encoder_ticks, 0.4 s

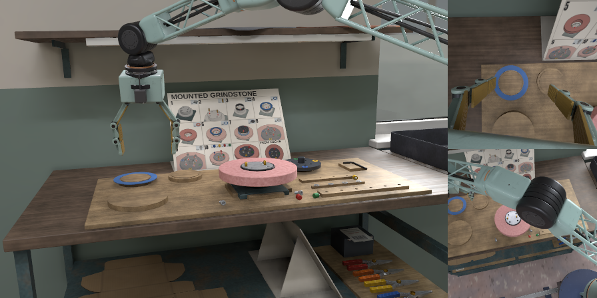R joints -51 60 46 -11 67 65, 765 806 114, 21 -2 -98, -18 -98 -2, 146. Torso joints 25. Base. Camera -508 852 381, 95 -21 -21, -23 -97 -3
1471,2733,2575,1926,2811,2783,146,25,0,0,2048

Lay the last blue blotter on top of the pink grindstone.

1457,2790,2522,1904,2773,2705,146,25,0,0,2048
